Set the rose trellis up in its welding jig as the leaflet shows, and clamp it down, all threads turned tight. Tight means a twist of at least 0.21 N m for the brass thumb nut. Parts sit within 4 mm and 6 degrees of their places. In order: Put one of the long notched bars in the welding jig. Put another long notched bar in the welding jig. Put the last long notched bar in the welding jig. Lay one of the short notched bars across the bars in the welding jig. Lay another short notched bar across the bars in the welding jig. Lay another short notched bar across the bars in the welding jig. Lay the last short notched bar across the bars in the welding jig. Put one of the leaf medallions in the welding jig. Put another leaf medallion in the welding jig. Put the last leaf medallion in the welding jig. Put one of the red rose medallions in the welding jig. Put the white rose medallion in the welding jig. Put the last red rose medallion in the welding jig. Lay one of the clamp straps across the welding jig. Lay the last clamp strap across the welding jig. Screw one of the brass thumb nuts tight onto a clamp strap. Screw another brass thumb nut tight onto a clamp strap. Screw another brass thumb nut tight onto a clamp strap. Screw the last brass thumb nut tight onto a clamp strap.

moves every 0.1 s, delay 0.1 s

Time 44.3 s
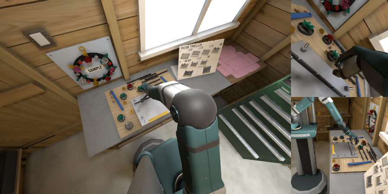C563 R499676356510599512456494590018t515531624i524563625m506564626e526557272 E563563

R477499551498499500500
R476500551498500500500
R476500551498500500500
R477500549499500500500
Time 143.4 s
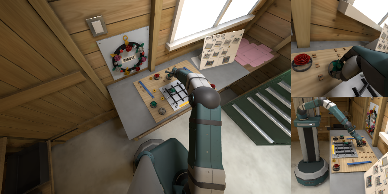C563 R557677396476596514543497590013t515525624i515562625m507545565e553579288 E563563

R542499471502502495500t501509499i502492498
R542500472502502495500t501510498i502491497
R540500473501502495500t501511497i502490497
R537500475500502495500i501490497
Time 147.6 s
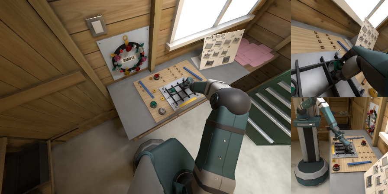C562 R587684376492598518544487589010t516527624i516560625m507545562e565572282 E563563

R500493500t501500500i500500499
R500495500t500489500i500514500m500500502
R500496500t500486500i500517500m500498507
R500497499t499485500i499519500m500498508
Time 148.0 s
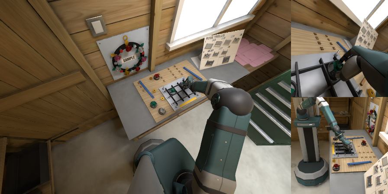C562 R587681376492598518544487589020t516522624i516568625m507545563e565570281 E563563

R500495499i499509500m499498508
R498485498499499500500t499502501i499500501m499500505
R493475496i500496501m500500504
R478478486499495499500t500506500
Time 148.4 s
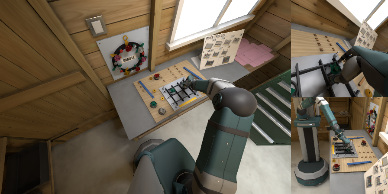C563 R587677375492598517543488589034t515513624i515580625m506543573e565568280 E563563

R463488476497492498500m500500501
R454496471496489497500i500499500
R451499470496489497500
R450500469497488497500
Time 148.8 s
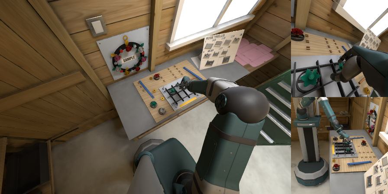C562 R572672366493599513532490594027t515517624i515577626m506543574e559558274 E563563

R449500469497488498500
R449500470496487497500
R449501470496487497500
R448500469497486497500
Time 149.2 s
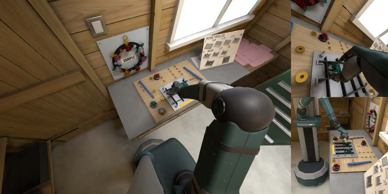C562 R552672353496600508515493599027t515517624i515577626m506543574e550551269 E563563

R448500469497486497500
R448500469497485497500
R448500469497485497500
R449500470497485497500
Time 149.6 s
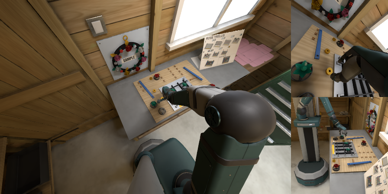C562 R532672340499600504494496600027t515517624i515577626m506543574e542546264 E563563

R453501472497486498500
R466509481498490498500
R480515489499494499500
R491513496
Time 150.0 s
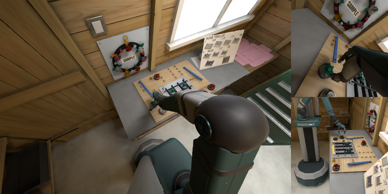C562 R517675331503600501477499597027t515517624i515577626m506543574e535544261 E563563

hold
hold
hold
R499500500
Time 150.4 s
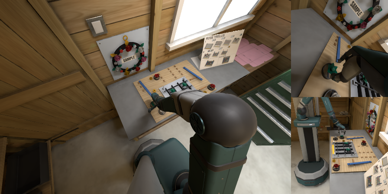C562 R516677330502600501476500597027t515517624i515577626m506543574e533546263 E563563

hold
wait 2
R499509500
R499519500
R499522500
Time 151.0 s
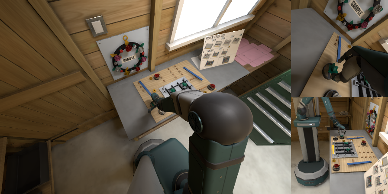C562 R515679330502600501476500597027t515517624i515577626m506543574e533547264 E563563

R500518500
R500511499
R500504500
hold
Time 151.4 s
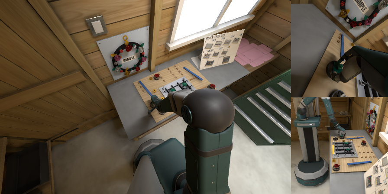C562 R515686330502600501476500597027t515517624i515577626m506543574e532552269 E563563

Rt500504500i500495500
hold
Ri500495500
Rt500503500i500495500
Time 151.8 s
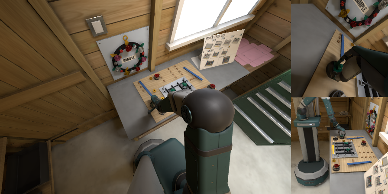C562 R515686330502600501476500597022t516520624i515573626m506543574e532552269 E563563

Rt500503500i500495500
Rt500503500i500495500
Rt500504500i500494500
Ri499499499
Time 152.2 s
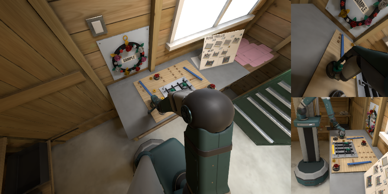C562 R515686330502600501476500597018t516523624i516568626m506543574e532552269 E563563

Ri500496499
Rt500506499i501493498m500500497
Rt500508498i501490498
Rt500509498i501491498m500500497
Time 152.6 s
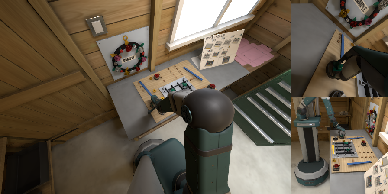C562 R515686330502600501476500597016t516524624i515566625m506543574e532552269 E563563

Rt500509498i501492498m500500497
Rm500500497
Rt500506499i500496499m500500497
Rt501503500i500498500m500500497
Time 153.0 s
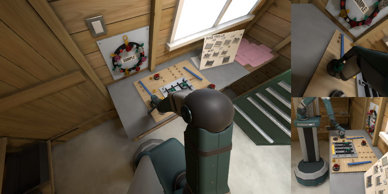C562 R515686330502600501476500597010t515527624i516562624m506543569e532552269 E563563

Rm500500497
hold
Rt500506499i500495499m500501498
hold
hold
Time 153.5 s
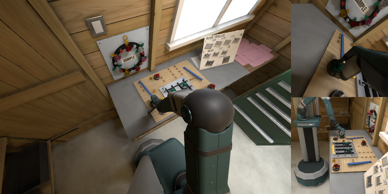C562 R515686330502600501476500597011t516527624i515563625m506544565e532552269 E563563

R500487500
R501474500
R507465502500502500500i501495499
R516465505500504500500
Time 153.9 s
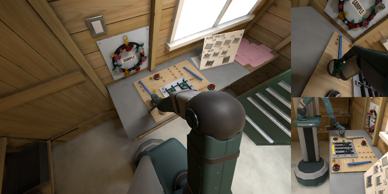C562 R516679330502600501476500597012t515527624i515563625m506544565e532549266 E563563

R531474511499507500500t501508498i501493498
R543487515499510500500t501509498i501492498m500500499
R550496518499512500500t501510498i501491498
R552499519499512500500t501511497i501490497m500501498
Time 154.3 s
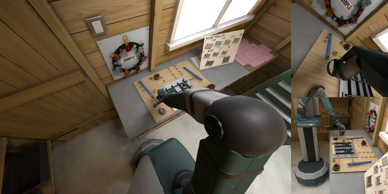C562 R529670335502600500488500599011t516527624i516562625m506544564e538543260 E563563

R553499519500511500500t501513497i502489497
R554499518500511499500
R554500517500511500500
R554500518500511500500
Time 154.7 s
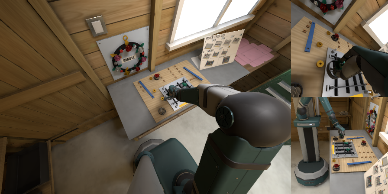C562 R549670343502600499504501600006t516531623i516559624m506545563e547545263 E563563

R554500518500510500500
R553500517500509500500
R550501516500509500500
R545504515500508500500
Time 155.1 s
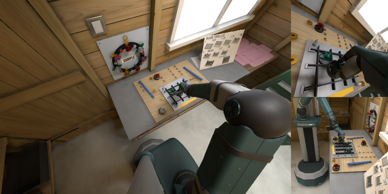C562 R570670350501600498519502598006t516531623i516559624m506545563e555549266 E563563

R530513509
R514519503
R503514499
R501505499
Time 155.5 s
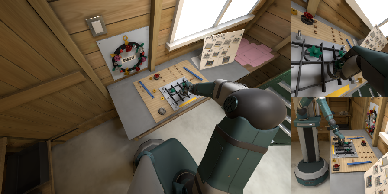C563 R580676353501600497524503597006t516531623i516559624m506545563e561555271 E563563

hold
R500500499500500500500
hold
R500499500
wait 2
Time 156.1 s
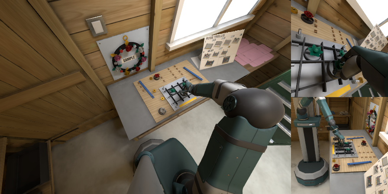C562 R580676353501600497524502597006t516531623i516559624m506545563e561555271 E563563

hold
R501503501501500500500
R501506502
R501508501501500500500
R501506501
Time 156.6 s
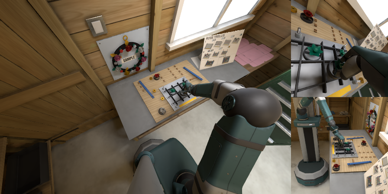C562 R580678354502600498524501597006t516531623i516559624m506545563e561556272 E563563

R501504501
R501502503
Rt502509497
R500502501501500500500
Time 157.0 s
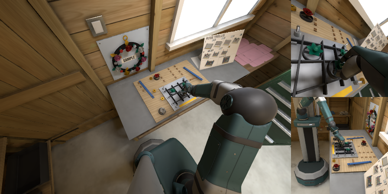C562 R581680355502600499524501597006t516531623i516559624m506545563e562558273 E563563

R500504498502500499500
R500506497504500499500
R499508497506500498500
R499509497508500498500
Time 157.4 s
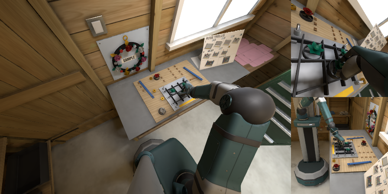C562 R581682354503600503524497597005t517532623i516559624m506545563e562559274 E563563

R499507497507500498500
R499505498504500499500
hold
R500501499
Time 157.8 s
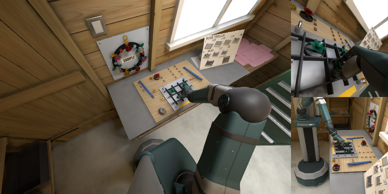C562 R580685354505599510524489596005t517532623i516559624m506545563e562560275 E563563

hold
hold
hold
R500498500t500506499i500494499
R500497500t500502500i500498500
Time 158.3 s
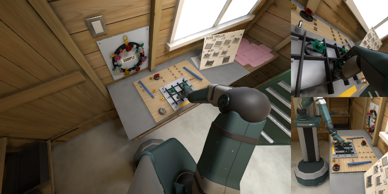C562 R581685353505599510524489596005t517532623i516559624m506545563e562560275 E563563

R500495500t500499500i500501500
R500494500i500499499
R500493500t500499499i500501499
R500494500t500501500i500499500
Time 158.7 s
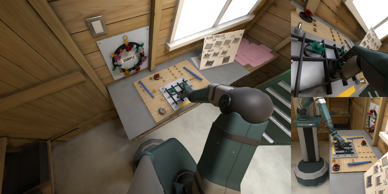C562 R581683354505599510524489596008t517530623i516561624m506545563e562559274 E563563

R500494500t500493500i500509500m500500502
R500495500t499486501i500515501
R500496500t499483501i500516500m500499507
R500496500t499486501i500513500m500500506
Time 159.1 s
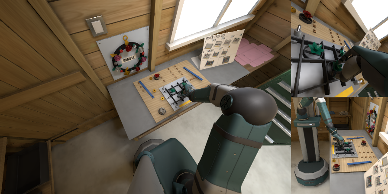C562 R581681354505599510524489596022t516521623i516572625m506545564e562558273 E563563

R499486501t499495501i499504500m500500506
R495475504500499500500i499502500m500499505
R482477516499496500500t500502500i499499500m500499504
R468487529498493500500m500499503
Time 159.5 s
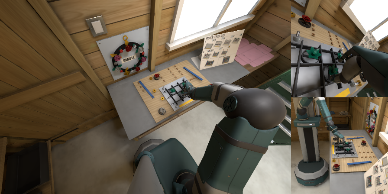C562 R579674355505599511523489597034t515513625i515580625m506544572e561555271 E563563

R459496537497492501500
R457498539498492501500
R456499538498492501500
R456500539498492501500
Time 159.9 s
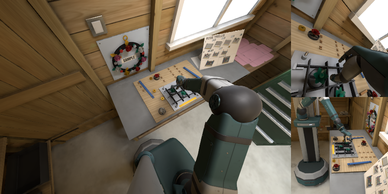C562 R563672370503600507512492599032t515514624i515579625m506543574e554558275 E563563

R456500539498493501500
R456500539498493501500
R456499538498493501500
R456500538498493501500
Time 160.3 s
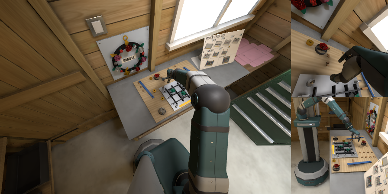C562 R546672386501600503501497600032t515514624i515579625m506543574e547567283 E563563

R457500538499494501500
R461501535499495501500
R471505525499496500500
R482510515
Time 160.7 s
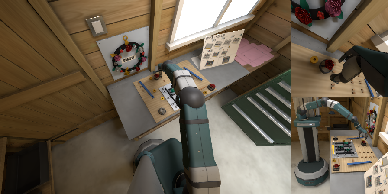C563 R529672401501600500493500600032t515514624i515579625m506543574e540583290 E563563

R491508507
hold
R500500500501500500500
hold
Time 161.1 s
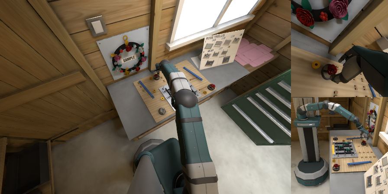C562 R526675403500600500492500600032t515514624i515579625m506543574e538591292 E563563

hold
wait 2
R499508500
R499516500
R499520500
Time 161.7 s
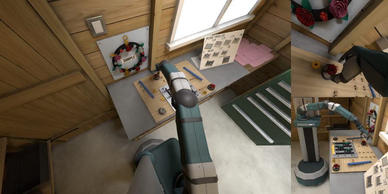C562 R526676403500600501492500600032t515514624i515579625m506543574e538591293 E563563

R500516501
R500510500
hold
hold
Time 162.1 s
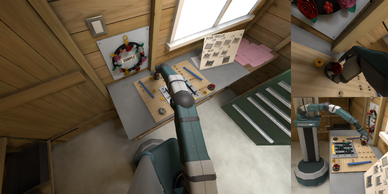C563 R526683403500600500492500600032t515514624i515579625m506543574e538596293 E563563

Rt500505500i500495500
hold
hold
Rt500504500i500496500
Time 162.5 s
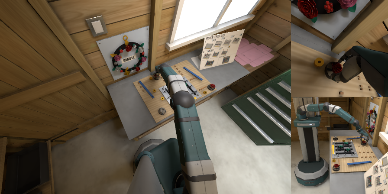C562 R526683403500600500492500600027t515518624i515575625m506543574e538596293 E563563

Ri500496500
Rt500499500i500501500
Rt500505499i501495499m500500499
Rt501511498i502490498m500500497
Rt501516497i502485497
Rm500500497
Rt501515497i501485497m500500497
Rt501515497m500500497
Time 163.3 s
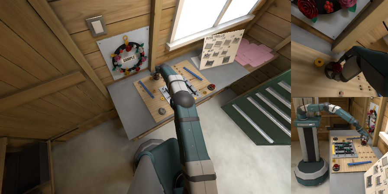C562 R526683403500600500492500600023t515520624i516573625m506544571e538596293 E563563

Rm500500497
Rm500500497
hold
Rm500500497
hold
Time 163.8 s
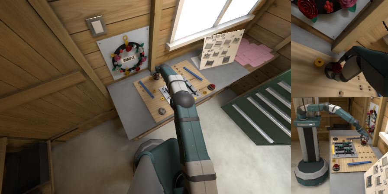C562 R526683403500600500492500600023t515520624i515572625m506544566e538596293 E563563

R501498500
R502486499m500501498
R505475496500501500500
R518473486499503500500
R533479475498505500500
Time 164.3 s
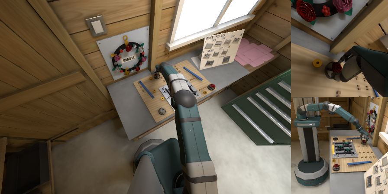C563 R527678403500600500492500600023t515520624i515572625m506544563e538592292 E563563

R542486469497506500500
R545489467496507500500
R546492466496507500500
R547492466496507500500
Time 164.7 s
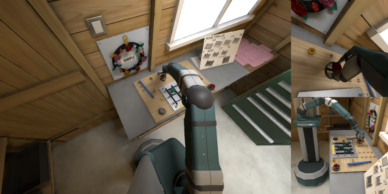C562 R541672391500600497500503600023t515520624i515572625m506545563e545575287 E563563

R547492466496508500500
R547491467496508500500
R546492467496508500500
R542494470497508500500
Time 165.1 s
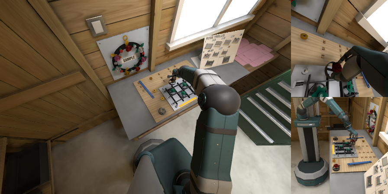C562 R560668378499600493511507599023t515520624i515572625m506545563e552564280 E563563

R529504479498505500500
R516514489498503500500
R507514496
hold
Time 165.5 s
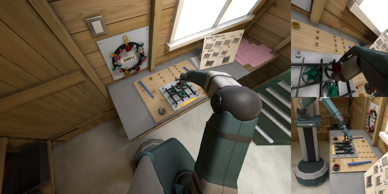C562 R572670369498599490519510598023t515520624i515572625m506545563e557560277 E563563

hold
hold
hold
hold
